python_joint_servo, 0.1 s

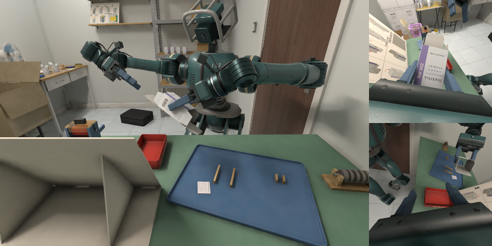R joints 108 48 -91 80 -30 82 -101, 478 -139 246, -18 80 -58, 74 50 45, 74. L joints 106 47 -96 85 -36 53 -70, 553 98 220, 19 -85 -50, -96 -6 -26, 59. Torso joints 250. Base. Camera 1014 382 424, -78 -44 -44, -48 88 -3
right.servo_j([1.879, 0.840, -1.593, 1.397, -0.516, 1.436, -1.758])
right.gripper.move(0.074)
left.servo_j([1.847, 0.819, -1.670, 1.481, -0.629, 0.925, -1.217])
left.gripper.move(0.059)
torso.move(0.250)
base.move(0.000, 0.000, 0.000)

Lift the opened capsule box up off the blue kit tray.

right.servo_j([1.826, 0.788, -1.553, 1.290, -0.387, 1.296, -1.699])
right.gripper.move(0.072)
left.servo_j([2.000, 0.706, -1.752, 1.544, -0.767, 0.799, -1.010])
left.gripper.move(0.053)
